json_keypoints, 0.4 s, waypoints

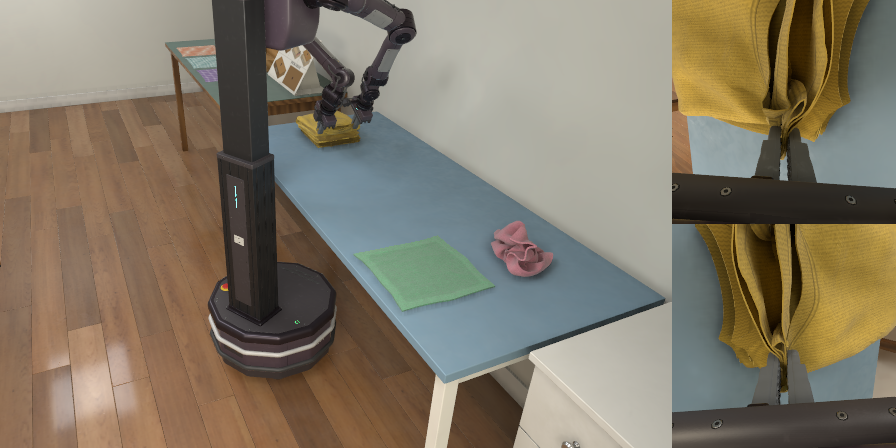R 512 -35 851, 25 46 -85, 41 75 52, 6. L 371 42 852, 25 46 -85, -41 -75 -53, 6. Base. Camera -1407 -1256 1686, 72 49 -50, 57 -82 2
{"right": {"points": [483.0, -90.4, 953.3, 507.1, -44.8, 844.1, 517.9, -25.0, 857.9]}, "left": {"points": [341.4, -13.6, 953.9, 366.2, 32.3, 845.0, 376.7, 51.8, 858.8]}, "base": [0.0, 0.0, 0.000]}

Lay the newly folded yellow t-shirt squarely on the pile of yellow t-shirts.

{"right": {"points": [479.5, -92.5, 949.3, 503.6, -47.5, 839.8, 514.7, -26.9, 854.2]}, "left": {"points": [340.7, -16.3, 949.9, 365.5, 29.1, 840.8, 376.4, 49.4, 855.0]}}
